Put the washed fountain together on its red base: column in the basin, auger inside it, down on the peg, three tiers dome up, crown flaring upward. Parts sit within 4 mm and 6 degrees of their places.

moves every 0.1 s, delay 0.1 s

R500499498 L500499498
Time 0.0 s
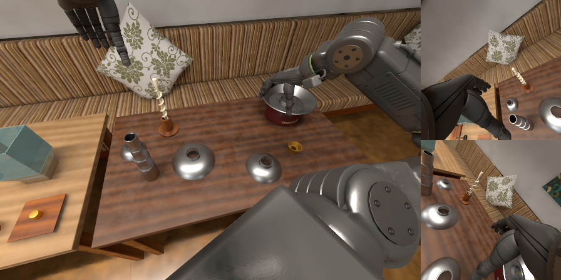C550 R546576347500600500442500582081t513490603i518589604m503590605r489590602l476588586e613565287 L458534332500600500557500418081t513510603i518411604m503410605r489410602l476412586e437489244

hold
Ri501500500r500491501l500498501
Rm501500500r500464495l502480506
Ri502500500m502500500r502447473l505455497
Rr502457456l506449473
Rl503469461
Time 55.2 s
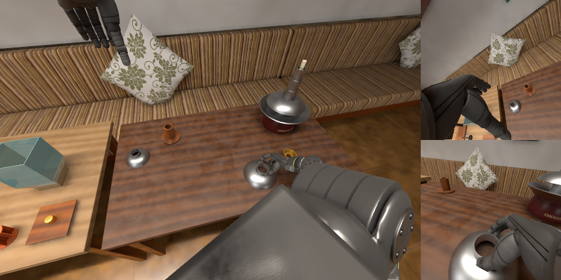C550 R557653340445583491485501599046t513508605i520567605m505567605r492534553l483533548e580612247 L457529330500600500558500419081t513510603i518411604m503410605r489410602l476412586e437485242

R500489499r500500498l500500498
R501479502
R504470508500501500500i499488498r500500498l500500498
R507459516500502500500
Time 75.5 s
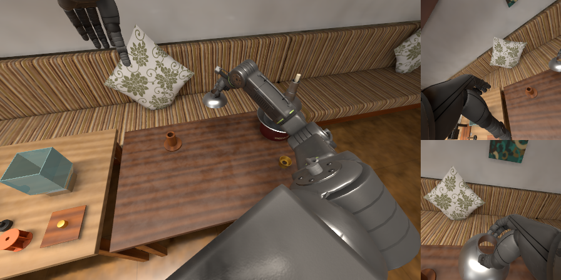C551 R506602405448585508517501599038t512513604i520564605m505565605r491535547l481535543e570590322 L456530329500600500558499419081t513510603i518411604m503410605r489410602l476412586e435485240

R562468507500512500500
R563469506500512500500
R564471505500512499500e534470489
R564473504500512499500e535464488
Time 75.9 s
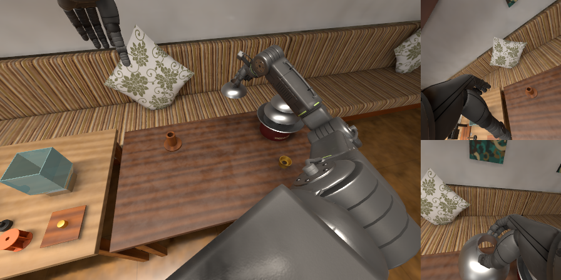C551 R528592408450585515530501595038t512513604i520564605m505565605r491535547l481535543e580583320 L456530329500600500558499419081t513510603i518411604m503410605r489410602l476412586e435485240

R564474504500512499500
R565475504500512500500
R566477504500512499500
R566480504500512499500
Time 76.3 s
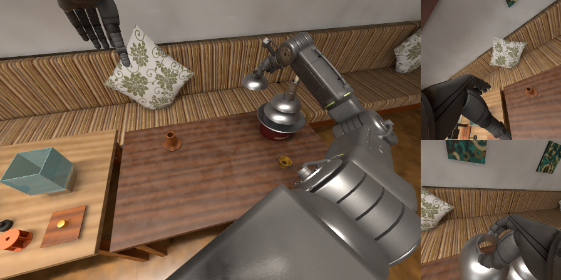C551 R552583411453585523545501589038t512513604i520564605m505565605r491535547l481535543e592573315 L455530329500600500558500419081t513510603i518411604m503410605r489410602l476412586e435485240

R567483505500512499500
R568485506500511499500
R568488507500510499500
R566491508500508499500
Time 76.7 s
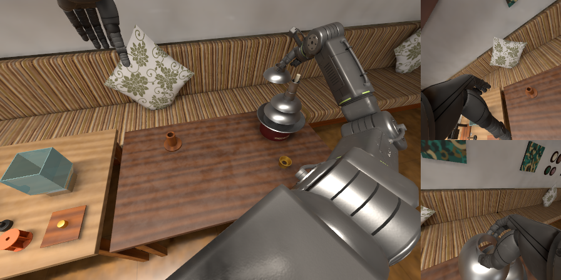C551 R575578414456585528556501583038t512513604i520564605m505565605r491535547l481535543e594571313 L456530329500600500558499419081t513510603i518411604m503410605r489410602l476412586e435485240

R558495508500506499500
R548498507500504499500
R534500505500503499500
R522501503
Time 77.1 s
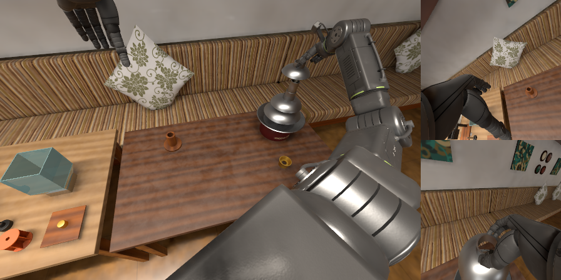C551 R592577417458586530560501580038t512513604i520564605m505565605r491535547l481535543e594568314 L455530329500600500558500419081t513510603i518411604m503410605r489410602l476412586e435485240

R511501501
hold
hold
hold
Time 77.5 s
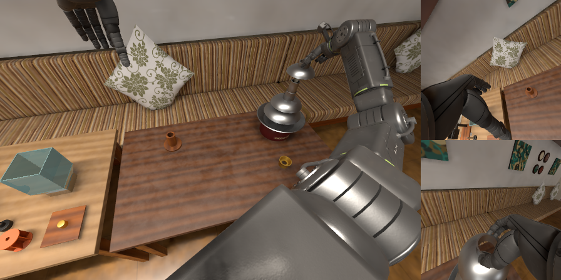C551 R595577418459586531561501580038t512513604i520564605m505565605r491535547l481535543e594567314 L455530329500600500558500419081t513510603i518411604m503410605r489410602l476412586e435485240

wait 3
R498498497
hold
hold
Rt500521495m501489497r500501500
R500499497
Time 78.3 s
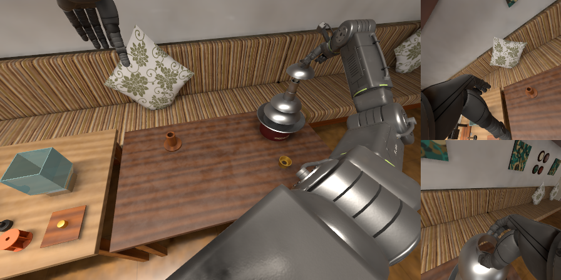C551 R595577418459586531561501579038t512513604i520564605m505565605r491535547l481535543e594567314 L455530329500600500558500419081t513510603i518411604m503410605r489410602l476412586e435485240

hold
hold
R498508497t503521496
R497518497e501508497
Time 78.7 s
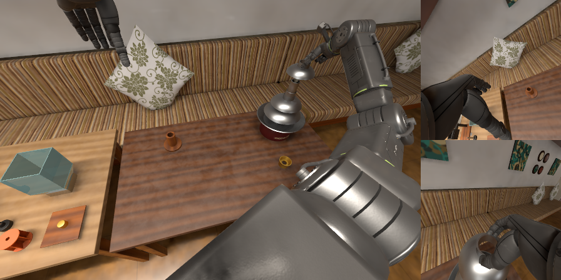C551 R595577417459586531561501579038t511513604i520564605m506565605r491536547l481535543e594567314 L455530329500600500558500419081t513510603i518411604m503410605r489410602l476412586e435485240

R497529497e500514496
R498533498500500500500e498516496
R499530498
R499524498
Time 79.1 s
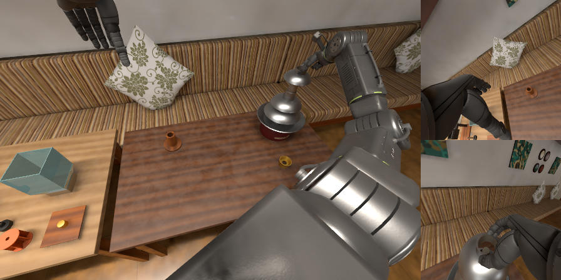C551 R594587417459586531561501579039t511513604i520564605m506565605r491536547l481535543e594573312 L455530329500600500558500419081t513510603i518411604m503410605r489410602l476412586e435485240

R499517497
R499512497
R500507498t504522495
R500503498
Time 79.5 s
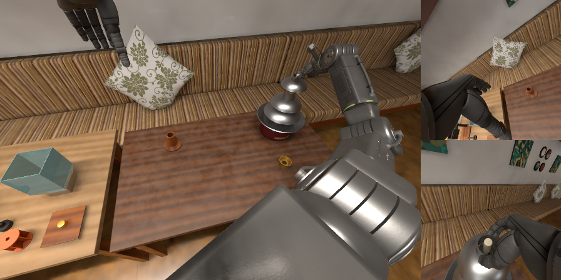C551 R594593417459586531561501580039t511513604i520564605m506565605r491536547l481535543e593576312 L455530329500600500558500419081t513510603i518411604m503410605r489410602l476412586e435485240

hold
hold
hold
hold
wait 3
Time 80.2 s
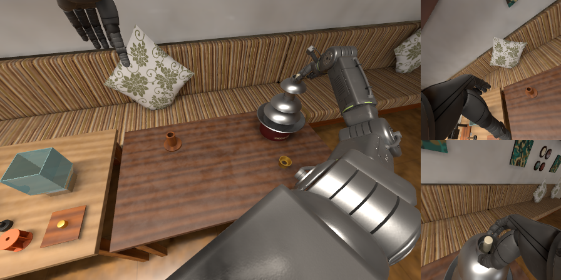C551 R594594417459586530561501579039t513513604i520564605m506564605r491536547l481535543e593576312 L455530329500600500558500419081t513510603i518411604m503410605r489410602l476412586e435485240

R500507498
R500517498
R500523498
R500524498
R500519498
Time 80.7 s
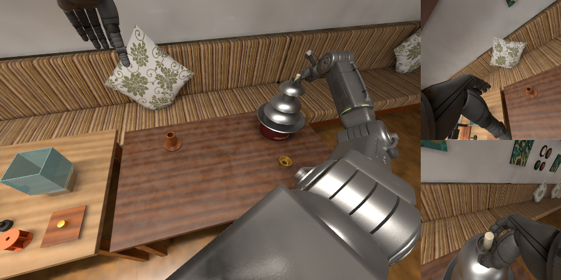C551 R594600417459586530561501579039t513513604i520564605m506564605r491536547l481535543e592579311 L455530329500600500558500419081t513510603i518411604m503410605r489410602l476412586e435485240

R500513498
R499506498
R499502498
hold
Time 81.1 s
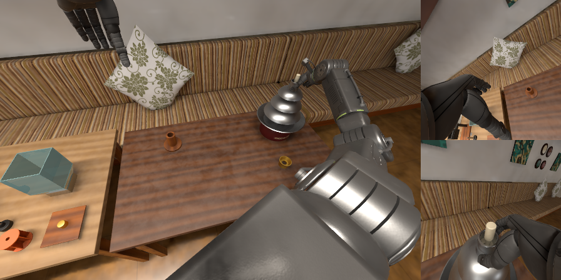C551 R594604417459586530561501580039t513513604i520564605m506564605r491536547l481535543e591580311 L455530329500600500558500419081t513510603i518411604m503410605r489410602l476412586e435485240

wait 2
Rt501511499i499495500m500494499
R500497498t499500500i500499500m500499500
Rt500499500i500501500m500501500
Rt500499500i500502500m500502500
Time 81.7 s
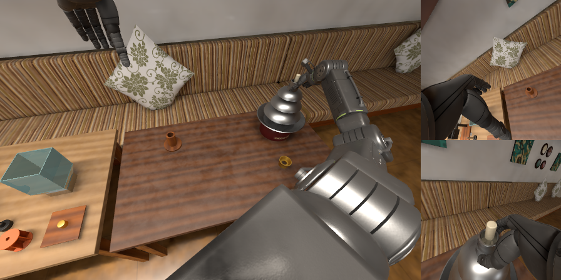C551 R594604417459586530561501579040t513512604i520565605m506565605r491536547l481535543e591580311 L455530329500600500558500419081t513510603i518411604m503410605r489410602l476412586e435485240

Rt501499500i500502500m500502500
Rt500498500i500503500m500503500
Rt500493500i500508500m500508500r500500502l500499502
Rt500492500i500509500m500509500r500499503l501498503
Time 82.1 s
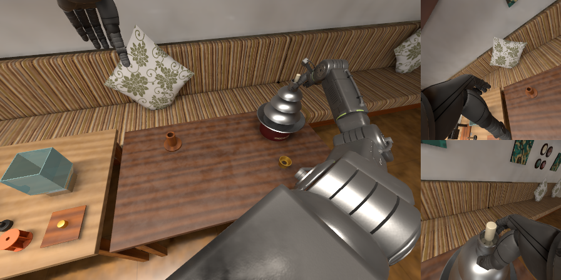C551 R594604417459586530561501579045t513510604i520567605m506567605r491536547l481535543e592580311 L455530329500600500558500419081t513510603i518411604m503410605r489410602l476412586e435485240

Rl501498505
Rt500497500m499503500r500499505
R501496497t500498500i500503500m499502500l500500503
R505488494i500502500r500499504
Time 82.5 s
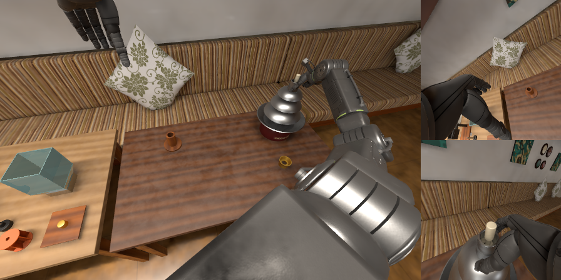C551 R594604418459586530561501579061t513502604i520576605m505576605r491534552l482533548e592580311 L455530329500600500558500419081t513510603i518411604m503410605r489410602l476412586e435485240

R510477490l500500501
R515464486m500501500l500500501
R519461482r500500501
R522470480500499500500
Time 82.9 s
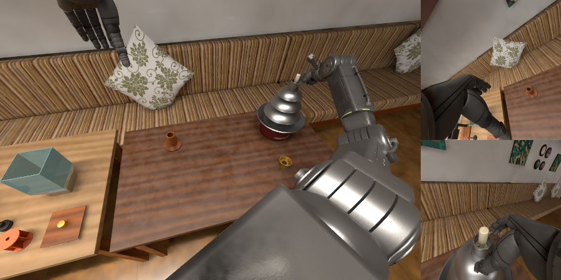C551 R597598415459586531561501579064t513501604i520578605m505577605r491534555l482533549e593579310 L455530329500600500558499419081t513510603i518411604m503410605r489410602l476412586e435485240

R524489477500498500500
R525513473500497500500l501500500
R526534470501496501500
R526549468501496501500
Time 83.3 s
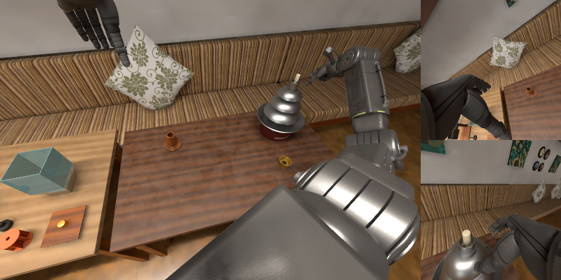C551 R606594407458586530559501581064t513501604i520578605m505578605r491534556l482533550e595583304 L455530329500600500558499419081t513510603i518411604m503410605r489410602l476412586e435485241

R524557467501495502500e498531472
R521560466501495502500
R519561466501495502500
R516561465502495502500
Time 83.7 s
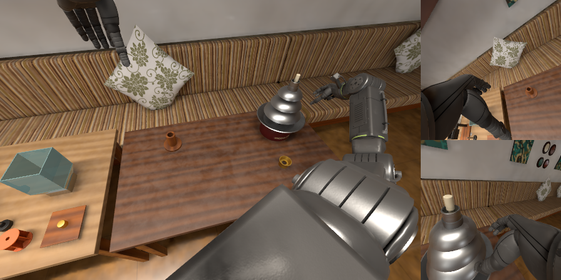C551 R614613397454584528554501584064t513501604i520578605m505578605r491534556l482533550e594593295 L455530329500600500558499419081t513510603i518411604m503410605r489410602l476412586e435485241

R512560463502494502500
R507558459502493502500
R501552454502492503500
R491543447502490504500
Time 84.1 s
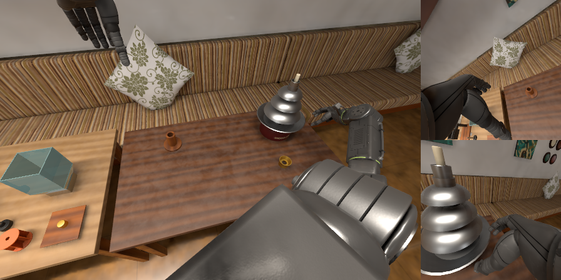C551 R617633385450582527547500588064t513501604i520578605m505578605r491534556l482533550e591602286 L455530329500600500558499419081t513510603i518411604m503410605r489410602l476412586e435485241

R482534444502488505500
R476529445502486505500
R474532451502485506500
R475542462502485506500
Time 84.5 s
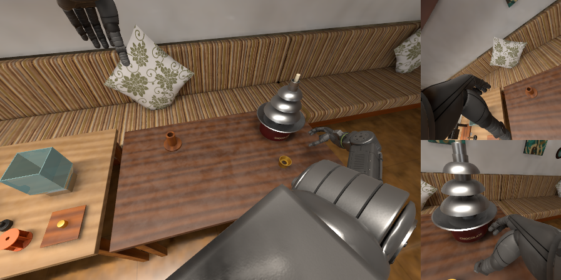C551 R613644369443579522537500593064t513501604i520578605m505578605r491534556l482533550e588608276 L455530329500600500558500419081t513510603i518411604m503410605r489410602l476412586e435485241

R477550473502487506500
R479548485501491505500
R480539494501494503500
R484526498
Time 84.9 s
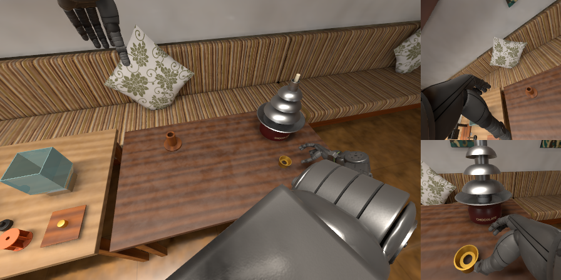C551 R604661358435574515522500598064t513501604i520578605m505578605r491534556l482533550e582613274 L455530329500600500558500419081t513510603i518411604m503410605r489410602l476412586e435485241

R489514499
R494506499
hold
hold
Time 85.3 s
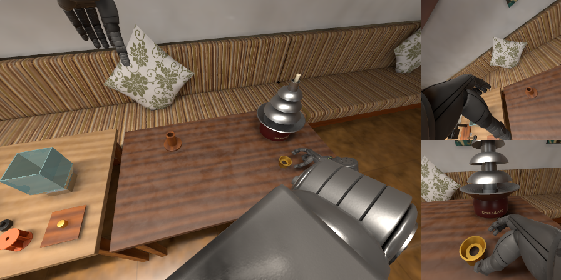C551 R600666358434574514520500598064t513501604i520578605m505578605r491534556l482533550e581613275 L455530329500600500558500419081t513510603i518411604m503410605r489410602l476412586e435485241

hold
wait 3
R500499500
hold
hold
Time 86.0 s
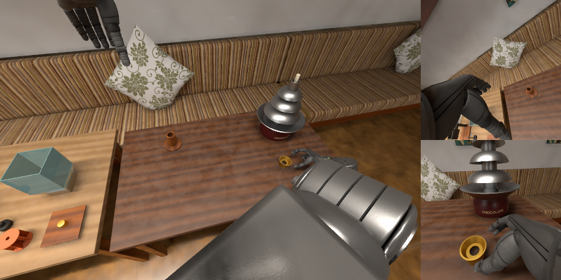C551 R600667358434574514520500598064t513501604i520578605m505578605r491534556l482533550e581614275 L455530329500600500558500419081t513510603i518411604m503410605r489410602l476412586e435485241

hold
R494505500
R489510501
R483517502
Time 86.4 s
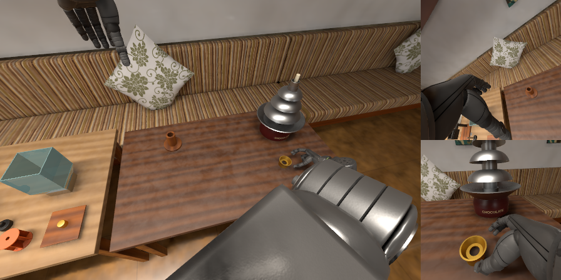C551 R600668359434574514520500598064t513501604i520578605m505578605r491534556l482533550e580614276 L455530329500600500558500419081t513510603i518411604m503410605r489410602l476412586e435485241

R480520503
R482519502
R486514502
R492508500
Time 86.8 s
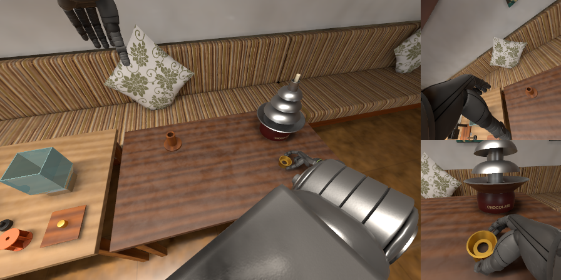C551 R593675360434574514520500598064t513501604i520578605m505578605r491534556l482533550e576616277 L455530329500600500558500419081t513510603i518411604m503410605r489410602l476412586e435485241

hold
hold
R499499499
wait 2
Rt500505500i500495500m500495500
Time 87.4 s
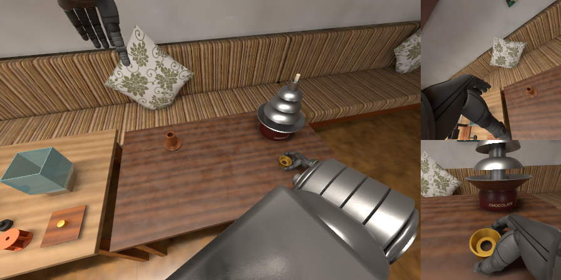C551 R592676360434574514520500598064t513501604i520578605m505578605r491534556l482533550e575616277 L455530329500600500558500419081t513510603i518411604m503410605r489410602l476412586e435485241

R499500499
Rt500505500i500495500m500495500
Rt500505500i500495500m500495500
Rt500505500i500495500m500495500
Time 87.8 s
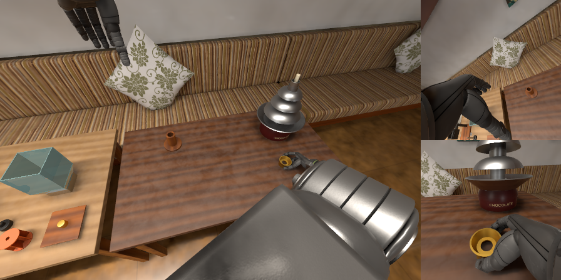C551 R592676360434574514520500598054t513506605i520572605m505572605r491534556l482533550e575616278 L455530329500600500558500419081t513510603i518411604m503410605r489410602l476412586e435485241

Rt500504500i500495500m500495500
Rt500504500i500495500m500495500
Rt500504500i500495500m500495500
Rt500499500i499500500m500495500
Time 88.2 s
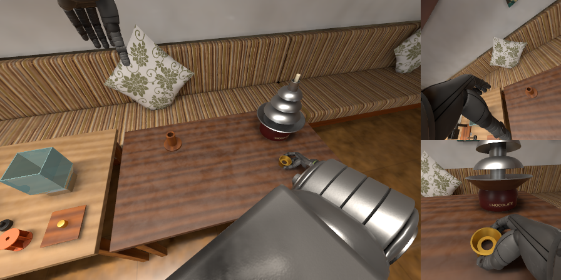C551 R592676360434574514520500598044t513510605i520567605m505566605r491534556l482533550e575616278 L455530329500600500558500419081t513510603i518411604m503410605r489410602l476412586e435485241

Rt500503500i500499500m500499500
Rt500511499i499496499m500497499r500500498l500500499
Rt501519497i499492499m500494498l500500498
Rt501519497i499491499m500492498r500500497
Rt501519497i500489499m500490498l501500498
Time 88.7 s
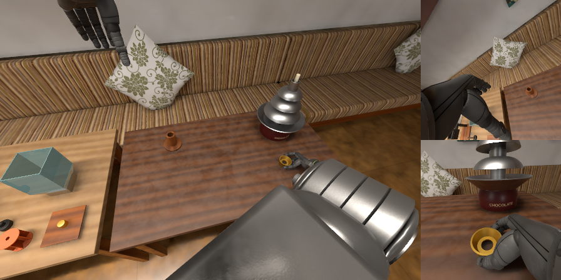C551 R592676360434574514520500598042t513511604i520566605m505565605r492534554l482533549e575616278 L455530329500600500558500419081t513510603i518411604m503410605r489410602l476412586e435485241

Rr500500498l501500498
R500498499r500500498
R500492499r500500498l500500498
R500485499
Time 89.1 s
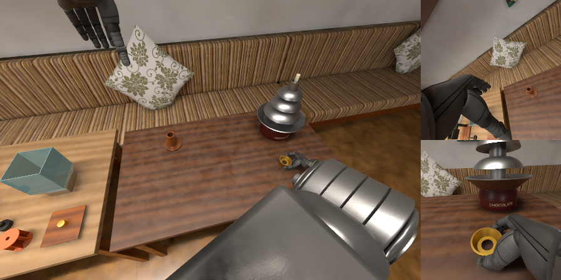C551 R592676360434574514520500598041t513511604i520565605m505565605r492534551l483533546e575616277 L455530329500600500558500419081t513510603i518411604m503410605r489410602l476412586e435485241

R501474501500501500500t502519497r500500498l500500498
R503463503500502500500
R506451507500504500500
R509442511500506500500r500501498l500501499
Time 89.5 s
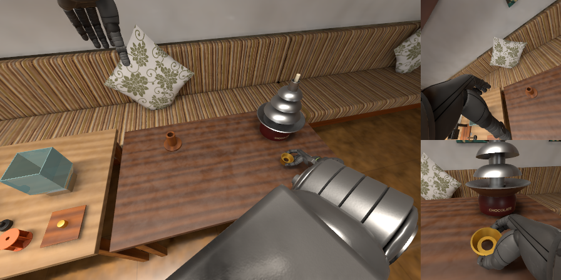C551 R593667361435574514521500598041t513511604i520565605m505565605r492533549l482533544e577616273 L455530329500600500558500419081t513510603i518411604m503410605r489410602l476412586e435485241

R511437515500508500500
R514436518500509500500
R515436521501509500500
R517437523501509500500
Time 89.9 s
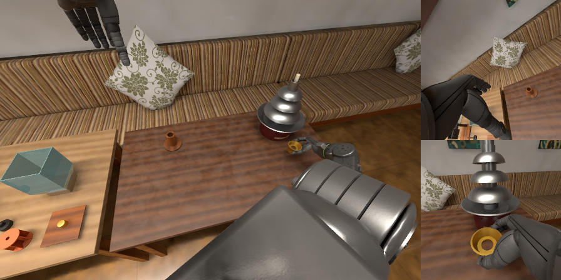C551 R597647367437575520530500595041t513511604i520565605m505565605r492534548l482534543e582613272 L455530329500600500558500419081t513510603i518411604m503410605r489410602l476412586e435485241

R518438525501509500500
R519439527500509500500
R519441529500509500500
R519441531500509500500
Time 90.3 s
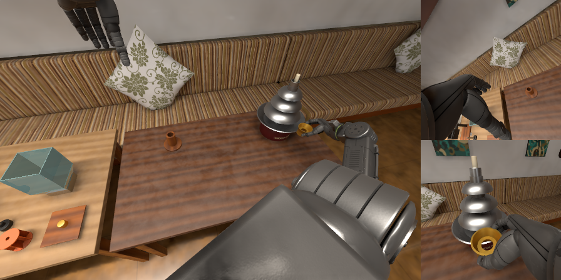C551 R602629375439575526539500592041t513511604i520565605m505565605r492534548l482534543e587608276 L455530329500600500558500419081t513510603i518411604m503410605r489410602l476412586e435485241

R516442533500510499500
R511442535500510499500
R502442535501511499500
R493443534501512499500
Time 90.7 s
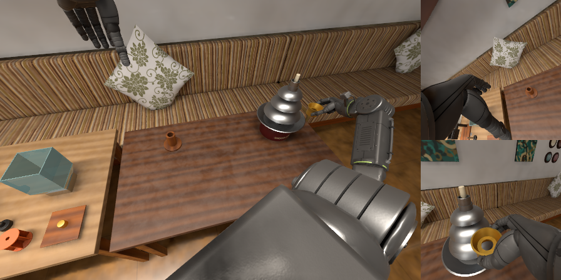C551 R608610386442575532549501587041t513511604i520565605m505565605r492534548l482534543e593599286 L455530329500600500558500419081t513510603i518411604m503410605r489410602l476412586e435485241

R482445533501513499500
R473448534500513500500
R468455538500512500500
R468464542500510500500e501466533
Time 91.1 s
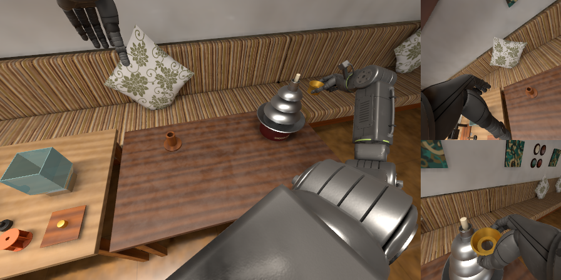C551 R604592398448576539560500580041t513511604i520565605m505565605r492534548l482534543e595591296 L455530329500600500558500419081t513510603i518411604m503410605r489410602l476412586e435485241

R475476542501507500500e500465531
R484487537501504500500t503519497r500501499l500501499
R493495527501502500500
R498498517
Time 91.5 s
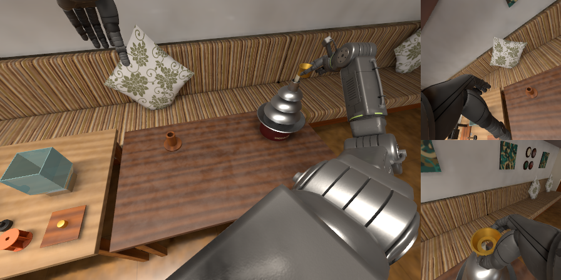C551 R595582413452576544568500574041t513511604i520565605m505565605r492534548l482534543e595580306 L455530329500600500558500419081t513510603i518411604m503410605r489410602l476412586e435485240

R500499508
hold
hold
hold
